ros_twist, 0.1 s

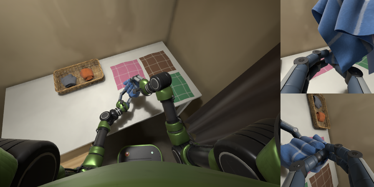R 510 19 1102, 67 60 -45, 51 7 86, 0, tips 0 -5 143, 12 4 145, -12 7 146. L 528 66 952, 96 -28 5, -27 -95 -14, 0, tips 0 5 146, 12 -4 147, -12 -4 147. Base. Head -3 62. Camera 97 -3 1724, 47 -2 -88, -5 -100 0

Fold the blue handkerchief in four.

right_twist: {linear: {x: 0.008, y: -0.012, z: -0.027}, angular: {x: 0.00, y: 0.07, z: 0.08}}
right_gripper: {position: 0.000}
right_thumb: {thumb_x: 0.000, thumb_y: 0.000, thumb_z: 0.000}
right_index: {index_x: 0.000, index_y: 0.000, index_z: 0.000}
right_middle: {middle_x: 0.000, middle_y: 0.000, middle_z: 0.000}
left_twist: {linear: {x: -0.033, y: 0.062, z: 0.044}, angular: {x: 0.57, y: 0.04, z: -0.09}}
left_gripper: {position: 0.000}
left_thumb: {thumb_x: 0.000, thumb_y: 0.000, thumb_z: 0.000}
left_index: {index_x: 0.000, index_y: 0.000, index_z: 0.000}
left_middle: {middle_x: 0.000, middle_y: 0.000, middle_z: 0.000}
cmd_vel: {linear: {x: 0.000, y: 0.000}, angular: {z: 0.00}}
head: {pan: 0.00, tilt: 0.00}
